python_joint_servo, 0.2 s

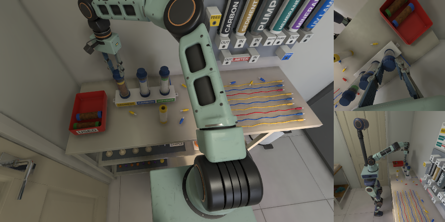R joints 0 61 60 66 -51 79 81, 583 291 226, 0 -1 -100, 46 89 0, 38. Torso joints 440. Base. Head -8 57. Camera -10 126 743, 54 -7 -84, -13 -99 0
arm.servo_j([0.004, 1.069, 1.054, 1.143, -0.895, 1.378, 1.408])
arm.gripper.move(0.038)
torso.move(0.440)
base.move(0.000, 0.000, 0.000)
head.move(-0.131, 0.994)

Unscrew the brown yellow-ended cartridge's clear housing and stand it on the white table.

arm.servo_j([0.020, 1.097, 1.113, 1.140, -0.943, 1.409, 0.937])
arm.gripper.move(0.029)
